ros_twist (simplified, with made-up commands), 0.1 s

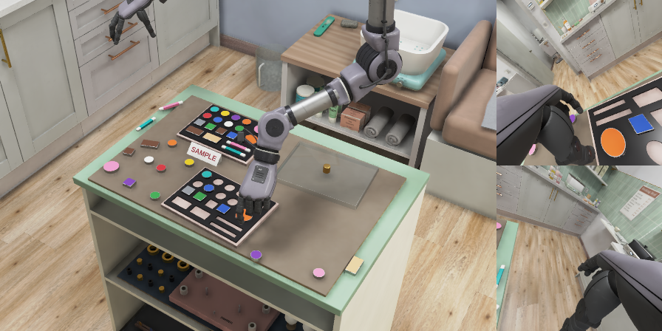R 544 -327 210, 0 0 -100, 100 0 0, 96, tips 15 -12 123, 26 105 124, 5 106 125, -16 106 122, -40 102 103. L 381 391 82, 0 0 -100, -64 -77 0, 39, tips 15 -10 124, 24 -84 126, 5 -44 74, -11 -40 66, -27 -37 60. Base. Camera 725 1492 1222, -22 -73 -65, -96 29 0

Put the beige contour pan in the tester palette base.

right_twist: {linear: {x: 0.000, y: 0.000, z: 0.000}, angular: {x: 0.00, y: 0.00, z: 0.00}}
right_gripper: {position: 0.096}
right_thumb: {thumb_x: 0.000, thumb_y: 0.000, thumb_z: 0.000}
right_index: {index_x: 0.000, index_y: 0.000, index_z: 0.000}
right_middle: {middle_x: 0.000, middle_y: 0.000, middle_z: 0.000}
right_ring: {ring_x: 0.000, ring_y: 0.000, ring_z: 0.000}
right_little: {little_x: 0.000, little_y: 0.000, little_z: 0.000}
left_twist: {linear: {x: -0.173, y: 0.153, z: 0.002}, angular: {x: 0.00, y: 0.00, z: 0.00}}
left_gripper: {position: 0.039}
left_thumb: {thumb_x: 0.000, thumb_y: 0.000, thumb_z: 0.000}
left_index: {index_x: 0.000, index_y: 0.000, index_z: 0.000}
left_middle: {middle_x: 0.000, middle_y: 0.000, middle_z: 0.000}
left_ring: {ring_x: 0.000, ring_y: 0.000, ring_z: 0.000}
left_little: {little_x: 0.000, little_y: 0.000, little_z: 0.000}
cmd_vel: {linear: {x: 0.000, y: 0.000}, angular: {z: 0.00}}
